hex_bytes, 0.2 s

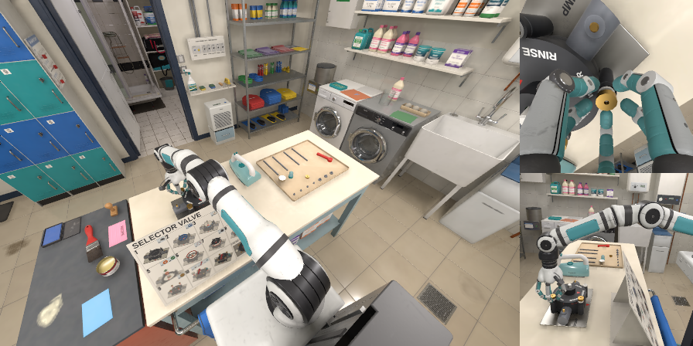R -426 755 637, -1 100 0, -35 0 94, 39, tips 0 -27 147, 26 -9 146, 16 22 146, -16 22 146, -26 -8 146. Base. Head -33 44. Camera 856, 0 70 71, 100 0 0

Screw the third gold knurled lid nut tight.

7F680380380A8002F1C16800800800800800800800800800800800800800800800800800800800800
